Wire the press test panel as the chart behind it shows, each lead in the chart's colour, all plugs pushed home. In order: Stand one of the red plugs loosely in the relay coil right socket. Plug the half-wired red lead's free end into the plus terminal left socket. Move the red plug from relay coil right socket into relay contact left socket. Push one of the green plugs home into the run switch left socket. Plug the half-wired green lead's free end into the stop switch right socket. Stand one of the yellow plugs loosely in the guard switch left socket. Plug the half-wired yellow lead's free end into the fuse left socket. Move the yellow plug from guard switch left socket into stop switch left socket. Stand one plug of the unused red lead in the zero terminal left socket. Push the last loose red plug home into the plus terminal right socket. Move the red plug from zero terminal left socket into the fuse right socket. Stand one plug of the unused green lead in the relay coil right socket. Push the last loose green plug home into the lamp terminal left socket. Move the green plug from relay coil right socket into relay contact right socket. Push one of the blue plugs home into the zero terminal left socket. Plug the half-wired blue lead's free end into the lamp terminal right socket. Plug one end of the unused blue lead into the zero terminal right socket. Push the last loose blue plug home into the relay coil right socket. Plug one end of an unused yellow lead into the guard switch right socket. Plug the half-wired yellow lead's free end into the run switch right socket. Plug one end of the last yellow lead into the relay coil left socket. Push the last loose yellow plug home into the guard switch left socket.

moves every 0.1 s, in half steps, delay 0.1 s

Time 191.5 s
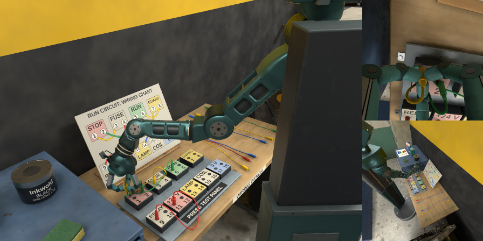C529 R442671443500600500588500548006t500489635i510506637m490506637e523606443

R505490497
R525492482
R537490474
R537494474
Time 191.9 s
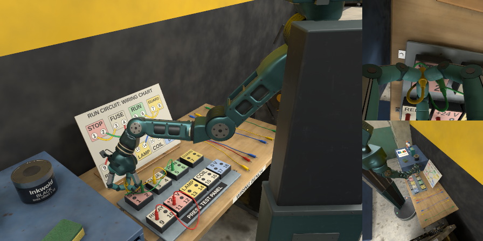C529 R446669441500600500588500548006t500489635i510506637m490506637e527609442

R527498480
R513500490
hold
R500500500
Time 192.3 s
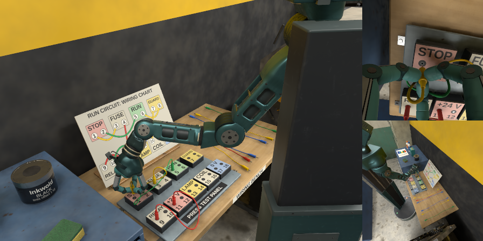C529 R449669438500600500588500548006t500489635i510506637m490506637e531612441

hold
R500500500
R500504500504500501500
R497508500507500501500
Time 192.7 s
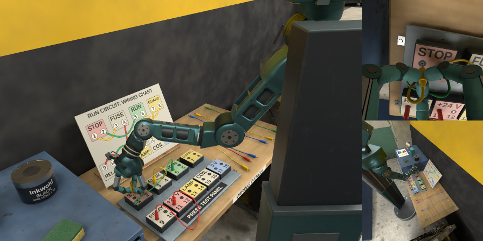C529 R449669438500600500588500548006t500489635i510506637m490506637e531612441

R498510499506500499500
R501510498503500500500
R504508498
R504508498
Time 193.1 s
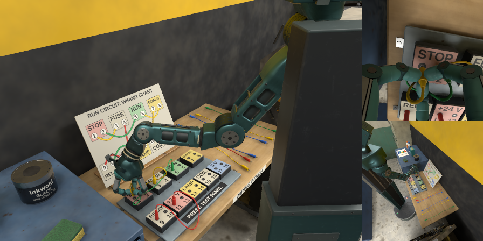C529 R449672438500600504588498548006t500489635i510506637m490506637e531612440

R502508501
R500508500
R499506502
hold
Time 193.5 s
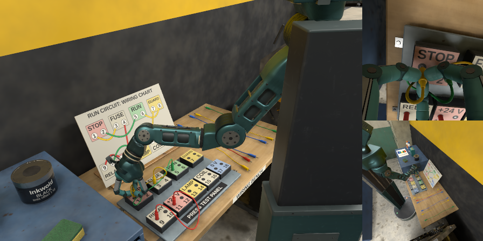C529 R450673438500600504588498548006t500489635i510506637m490506637e531612440

hold
R500510500
R500516500
R499518502
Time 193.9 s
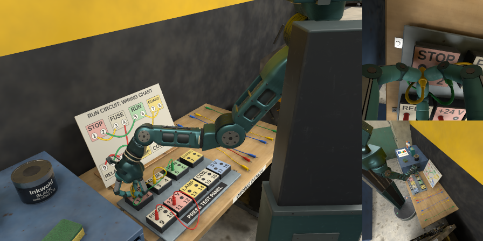C529 R450674438500600504588498548006t500489635i510506637m490506637e531612440

R500520500
R500524500
R500526500
hold
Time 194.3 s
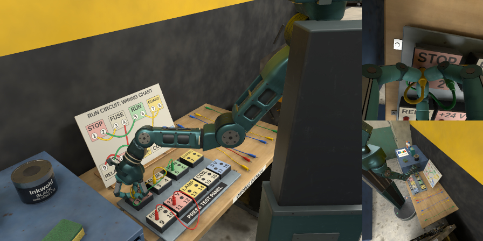C529 R449675438499600504588499548007t500489635i510506637m490506636e530611440

hold
R500512500500500500500t500522481i470483465m530483466
R500504500t500515487i477487476m523487477
R500498500t500500496i495497492m505497492
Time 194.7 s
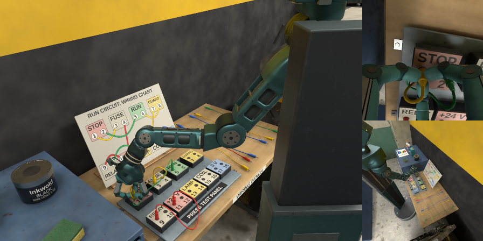C529 R450675438499600504588499548007t500489635i510506637m490506637e531612440

R499490502t500488502i510506499m490506499
R499468502t500485503i513507500m487507500
R500440500503498503500t500487502i514508502m486508502
R504428498520484504500t500495500i506504501m493504502
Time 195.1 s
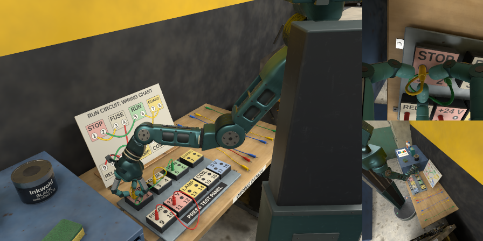C529 R449668438498600505587499548032t500475637i521512636m479512636e532612440

R507424498537470505500t500501499i501500500m499500501
R517428501547460505500t500497499i503502500m497502500
R531438510554452503500t500492503i508505504m492505504
R547454521557448500500t500488509i513507512m487507512
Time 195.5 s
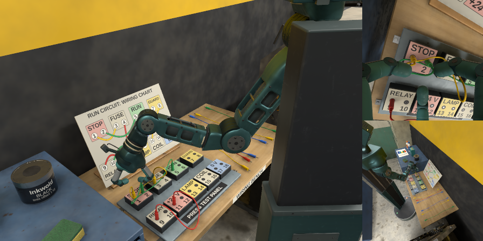C529 R452654439489595531574487566039t500472636i524514636m476514637e534614436

R561470530557448497500t500485515i514508515m486508515
R569486536555448493500
R570496537553446492500
R570502537551446488500
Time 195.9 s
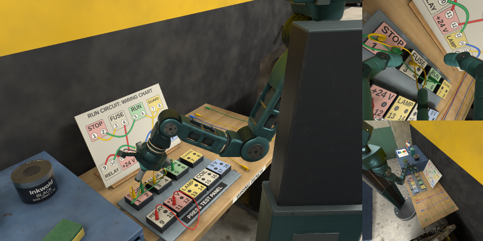C529 R467648448469572562539450578074t500456652i540523652m460523652e552622434

R570506537551444485500
R571508540549444481500t500498500
R572508541546444478500
R572506541544442474500
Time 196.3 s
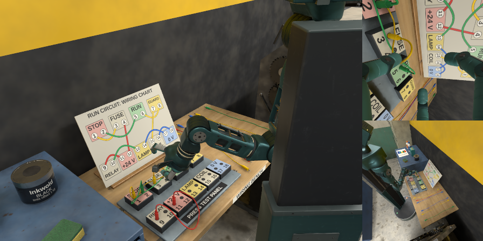C529 R482649457448553567499421562075t500454652i540523652m460523652e573626436

R574504543541442472500
R572504544538442469500
R572504544536442465500
R574504543532440461500
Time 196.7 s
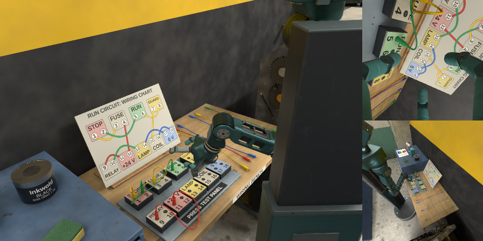C529 R498649467432549555459413527075t500454652i540523652m460523652e593625436

R574504543527440460500
R572502544524440458500
R571502546521442455500
R571502546517442454500
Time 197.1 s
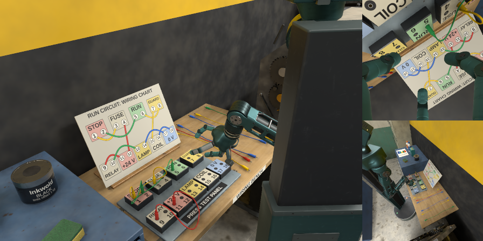C529 R514650476429563532431429486075t500454652i540523652m460523652e598623426

R570502547512442451500
R571502549508442450500
R570506550504442449500
R570514550496444448500
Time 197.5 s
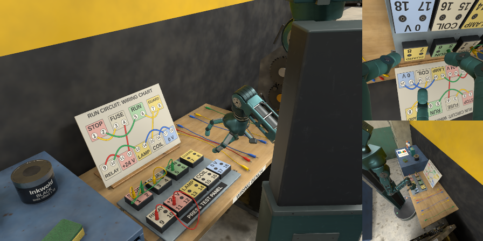C529 R531652485448585509425459449075t500454652i540523652m460523652e586625427

R567522548490446446500
R563532547485446446500
R557542544479448447500
R552552540474450447500
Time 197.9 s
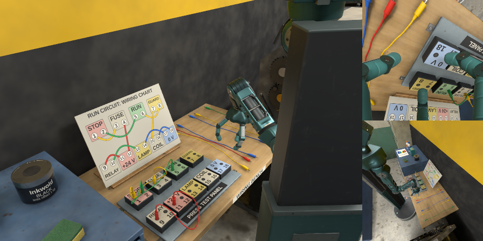C529 R546659495486598484438479424075t500454652i540523652m460523652e576626440

R548558537470452449500
R544556531466458454500
R538548526468466463500
R521528515481480479500
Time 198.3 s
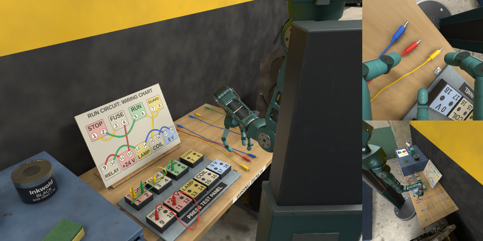C529 R557671501527588462457476413075t500454652i540523652m460523652e568624452

hold
hold
hold
R500500500
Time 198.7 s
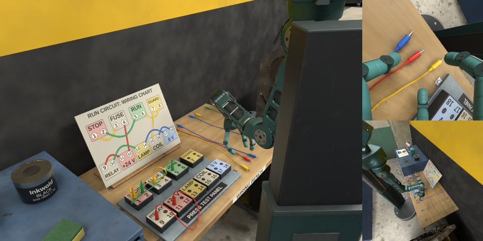C529 R558672501531587461459475412075t500454652i540523652m460523652e568624453

hold
hold
R502502501
hold
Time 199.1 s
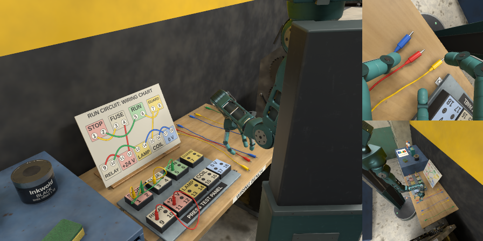C529 R558672502531587461459475412075t500454652i540523652m460523652e568624453

R500500500
hold
hold
R529504503514504499500
R559508504527508499500
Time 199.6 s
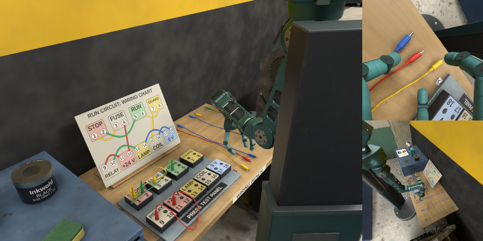C529 R558672502531587461459475412075t500454652i540523652m460523652e568624453

R577514504537512499500
R579518505540512499500
R553528502527508499500
R523536503511504499500
